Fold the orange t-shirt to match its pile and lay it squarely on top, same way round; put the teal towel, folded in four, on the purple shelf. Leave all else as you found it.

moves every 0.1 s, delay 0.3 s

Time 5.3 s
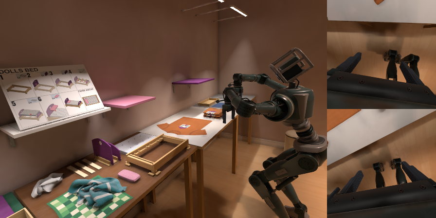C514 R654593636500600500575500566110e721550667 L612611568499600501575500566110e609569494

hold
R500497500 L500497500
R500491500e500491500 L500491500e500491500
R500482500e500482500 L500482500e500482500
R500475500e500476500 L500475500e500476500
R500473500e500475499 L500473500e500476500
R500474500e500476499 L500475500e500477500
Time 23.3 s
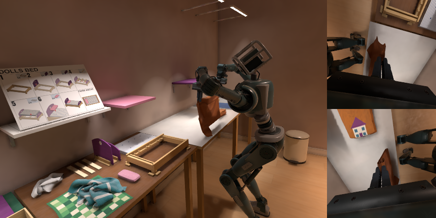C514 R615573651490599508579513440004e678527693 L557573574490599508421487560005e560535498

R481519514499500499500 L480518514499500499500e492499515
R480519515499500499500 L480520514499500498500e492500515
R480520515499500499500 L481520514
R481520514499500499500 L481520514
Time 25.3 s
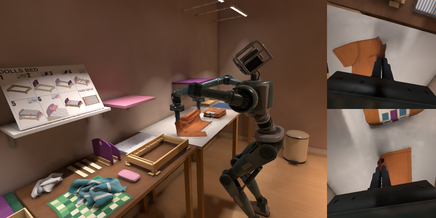C514 R576616680499600501580501440004e649552692 L518616604499600501420498560005e545546536

R484523512500500499500 L484523512500500500500
R483523513 L483523513
R483524512500500500500 L482523513
R484524512 L483524512
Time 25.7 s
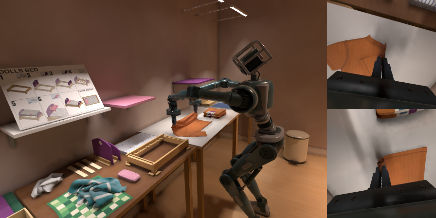C514 R569626686499600500580501440004e642559688 L511626609500600500420500560005e544553545

R485523512 L485523511
R488519509 L488520509
R491515506 L492515506
L496508503
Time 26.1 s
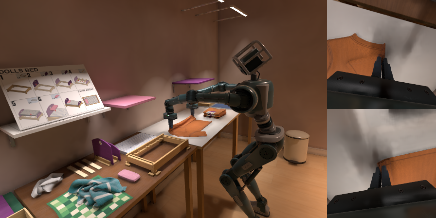C514 R562636691500600500580500440004e634567682 L504636614500600500420500560005e545562556

R499502501
hold
hold
hold
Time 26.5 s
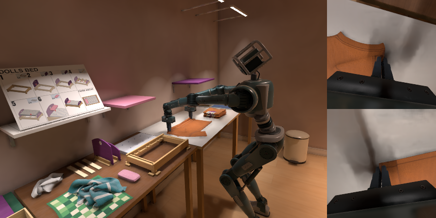C514 R559641693500600500580500440004e631571678 L501641617500600500420500560005e547566560

hold
R499500501500500500540 L499499500500500500540
R499499501500500500540
R498499501500500500537 L498498501
R497498501 L498498502
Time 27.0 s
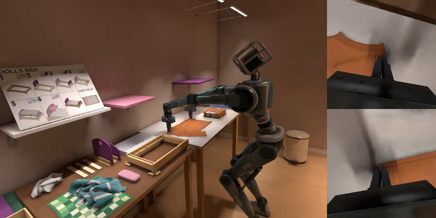C514 R559641693500600500580500440008e631571678 L501641617500600500420500560008e546566560

R497497501 L497497503
R497495502 L497495503
R498490502 L499490502
R500484500 L500485500
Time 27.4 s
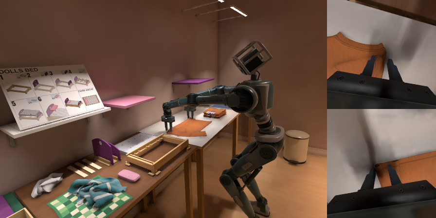C514 R558640694500600500580500440044e630571677 L500640617500600500420500560044e547567561

R503477498 L502477497e498481493
R505473497 L504473496
R504481497 L504481497
L502493499
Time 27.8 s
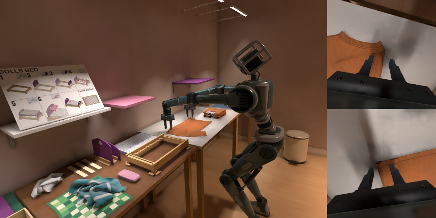C514 R558635694500600500580500440045e630569677 L500636618500600500420500560045e547565561

L500500500
hold
R501499499 L502499499
R506496495 L509496496
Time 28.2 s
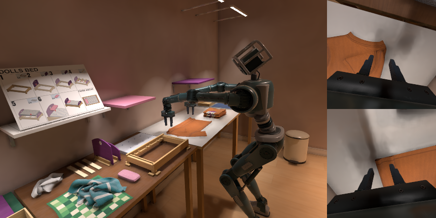C514 R559629693500600500580500440045e633564680 L501629617500600500420500560045e546559558

R512493491 L519493492
R521489485 L532489487
R527487479 L541487484
R530488476499500500500e526481519 L546488481e500477463
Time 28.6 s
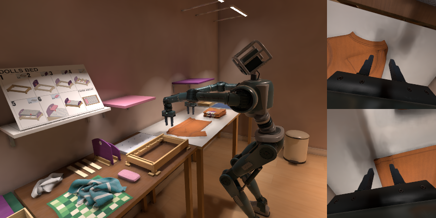C514 R561628691500600500580500440045e636562683 L505628615500600500420500560045e545556554

R530491476 L547490480
R529494477 L547494480
R529497477 L547497481
R528499478 L546500481
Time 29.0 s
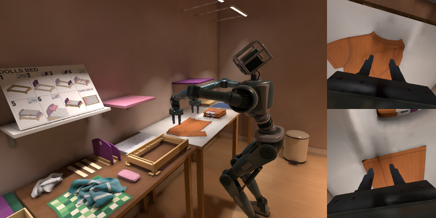C514 R573623682499600500580501440045e647555691 L523623608499600500420499560045e545547538

R528502478 L546502480e504493480
R528505478 L546504479499500499500e504494483
R528506478 L547506480e503496485
R527508479 L546509480e502499488
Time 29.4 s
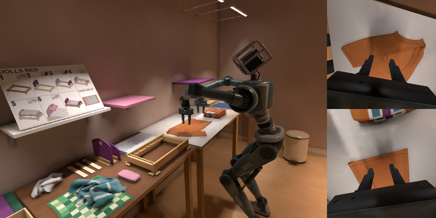C514 R585623673499600500580501440045e655552695 L542623599499600500420499560045e546544528

R526511480499500499500 L545511480e501501489
R522511483 L537510483
R516509488 L527508488
R508505494 L514505494e499506498
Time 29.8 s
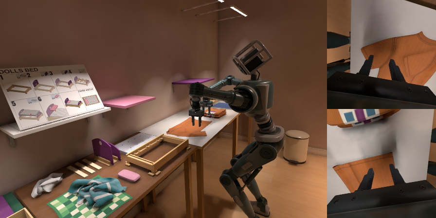C514 R596626664499600500580501440045e660552698 L561626591500600500420500560045e547543522

R503502498
hold
hold
L500500500
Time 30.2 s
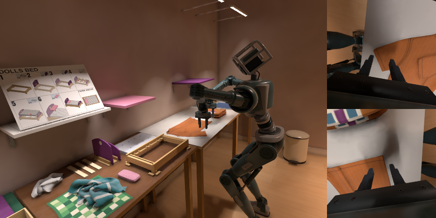C514 R600629660500600500580500440045e662553698 L569628587500600500420500560045e547545521

hold
R499502501500500500495 L500502500500500500495
R499506503 L500505501
R498511505 L500510502500501500500
R497515507 L500515502e495515502
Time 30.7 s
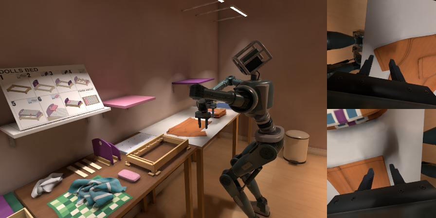C514 R600628660500600500580500440043e662553698 L568628587500600500420500560044e547545521

R497517507 L500518502500502500500e495519503
R497518506 L499518501
R498518504 L500518501500502500500
R499518502 L500519501e497518503
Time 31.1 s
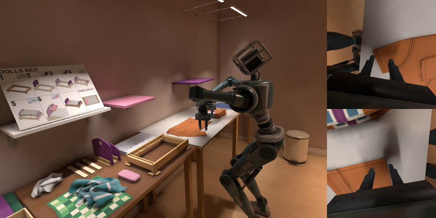C514 R599634663500600500580500440040e661556699 L568634588500600500421500562040e545550523

R500516500 L500517500e497518499
R500512500 L500513499e498512499
R500507500 L500508500
R500504500
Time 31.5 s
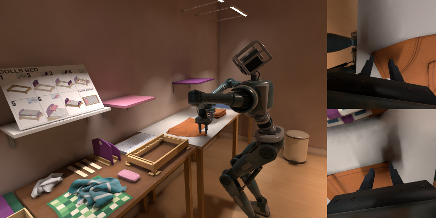C514 R598642664500600500580500440040e660560698 L568642588500600500422500563040e544557524

hold
hold
R498502503500500500490 L497502502500500500490
R495502505500500500490 L494502505500500500490
R493502506500500499490 L492501506500500500490
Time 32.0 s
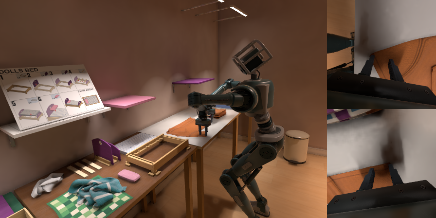C514 R598643664500600500580500440040e659560698 L568644588500600500422500563040e544558524

R493502505500500499490 L493502505500500500490
R495502504500500500490 L495502503500500500490
R497502502500500500490 L497501502500500500490
R498502501499500500492 L497502501500500500490
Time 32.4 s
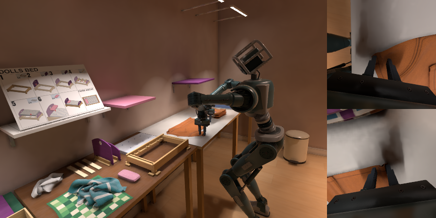C514 R596643666500600500580500440022e658560698 L566644590500600500422500563025e544558526

R500502500499500499495 L499502500500500500494
hold
hold
R500502500500500500500
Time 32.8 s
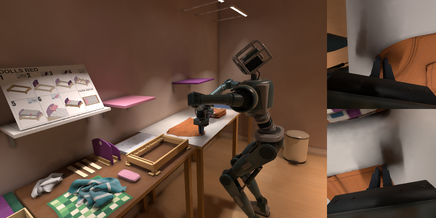C514 R595643667500600500580501440008e658561698 L565644591500600500422500563009e544558526

L499500500
R500499500499500499500 L499494501
R500495500498500497500 L497487502
R499490501497500496500 L494478504
R498487502497500495500 L492473506
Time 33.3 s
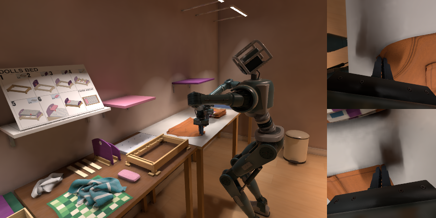C514 R595643667500600500580500440004e658561698 L565643591500600500422500563004e544558526

R498488502496500494500 L490473508499500499500
R497489502496500494500 L488475509
R496491503495500494500 L485477511499500498500
R495492504495500494500 L484479512498500497500e501489509
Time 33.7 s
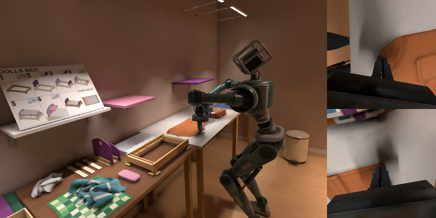C514 R595639667506600496580493440004e657560697 L562634593500600500422500563004e544555524

R494494504495501493500 L481480514498500497500
R494494505495500493500 L478481516498500497500
R493495505495500493500 L477484517498500497500
R493496506495500493500 L477488517497500497500
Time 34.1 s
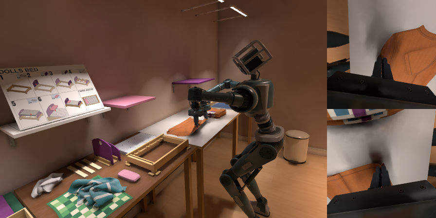C514 R593635669516598488578480441003e653560695 L555624598504600497422504563004e545549528

R493498505496500493500 L477493517497500497500
R493499505496500493500 L477497517498500497500
R493501505495500493500 L477503517498500497500
R493502506495500493500 L476507517498500498500
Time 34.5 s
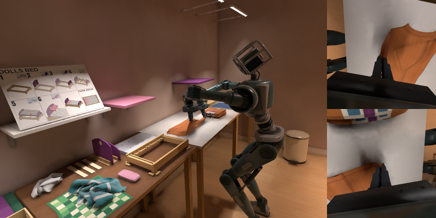C514 R590633671526595481575468443003e648562692 L546618606508599494423510563004e544549535

R493504505495500494500 L476511518498500497500e501508529
R493504505496500494500 L476512518498500497500
R494505505496500493500 L478514516498500497500
R495505504496500493500 L480516515498500498500
